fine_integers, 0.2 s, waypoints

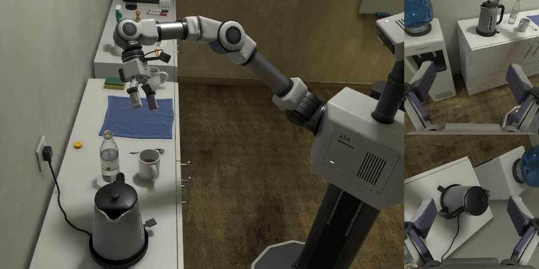R 593 -481 425, 27 66 -70, 79 27 55, 96. L 548 280 395, 42 -87 -28, -90 -43 -1, 96. Camera 1209 194 1061, -63 -48 -62, -66 75 9
59264,-48064,42474,-14290,-24058,-11550,9600,54839,28022,39516,17762,-11320,13415,9599

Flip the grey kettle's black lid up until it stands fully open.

64453,-47997,36419,-17609,-17767,-14387,9600,54790,28078,39500,17750,-11323,13429,9600
